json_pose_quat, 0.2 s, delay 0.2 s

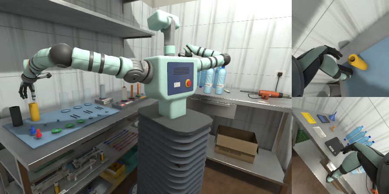R 270 -504 314, 0 0 -100, 50 -87 1, 81, tips 13 -10 103, 18 89 104, 3 90 105. L 470 669 160, 0 0 -100, -83 -55 0, 56, tips 13 -5 104, 20 -73 105, 5 -74 105. Base. Camera -540 632 393, 75 -61 -26, -62 -78 3
{"right": {"position": [0.270, -0.504, 0.314], "rotation": [0.003, 0.966, 0.259, 0.002], "gripper": 0.081, "thumb": [0.013, -0.010, 0.103], "index": [0.018, 0.089, 0.104], "middle": [0.003, 0.090, 0.105]}, "left": {"position": [0.470, 0.669, 0.160], "rotation": [0.001, 0.881, -0.474, 0.001], "gripper": 0.056, "thumb": [0.013, -0.005, 0.104], "index": [0.020, -0.073, 0.105], "middle": [0.005, -0.074, 0.105]}, "base": [0.000, 0.000, 0.000]}

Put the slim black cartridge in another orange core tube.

{"left": {"position": [0.469, 0.736, 0.144], "rotation": [-0.001, 0.904, -0.428, 0.001], "thumb": [0.013, -0.004, 0.104]}}
